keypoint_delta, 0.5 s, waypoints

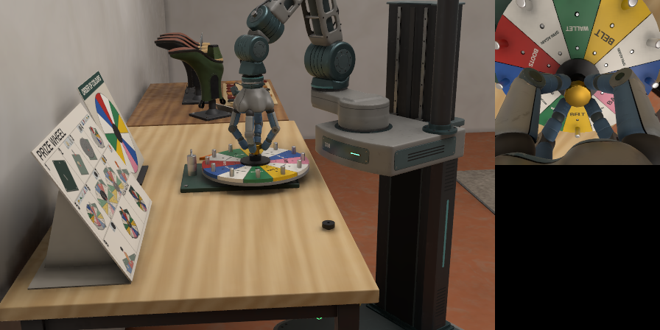R 6 455 1638, 1 100 0, 97 -1 -22, 35, tips 0 -26 157, 27 0 157, 0 28 158, -27 0 158. Base. Camera 552, -1 30 95, 100 3 0

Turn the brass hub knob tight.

R500500500544500526454500473t500507497i485500494m500483493r515500493 B500500500
